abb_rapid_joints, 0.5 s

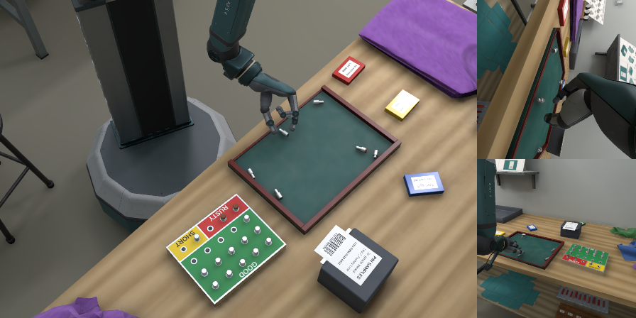R joints -32 81 114 -75 -62, 478 235 47, 76 -15 -64, 23 97 4, 15, tips 15 26 124, 15 68 125, 6 43 74. Torso joints 840. Camera 1164 -145 1133, -50 19 -84, 38 93 -1
MoveAbsJ [-32.0,80.9,113.5,-75.4,-61.7], vmax, fine, tool0;
g_MoveTo 14.7;
Set_thumb [14.8,25.9,124.5];
Set_index [15.4,68.1,125.0];
Set_middle [6.2,43.1,74.0];
Set_torso [839.6];

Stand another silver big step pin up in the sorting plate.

MoveAbsJ [-33.6,84.1,111.6,-77.5,-66.0], vmax, fine, tool0;
g_MoveTo 15.0;
Set_thumb [14.8,26.0,124.5];
Set_index [15.3,67.9,125.0];
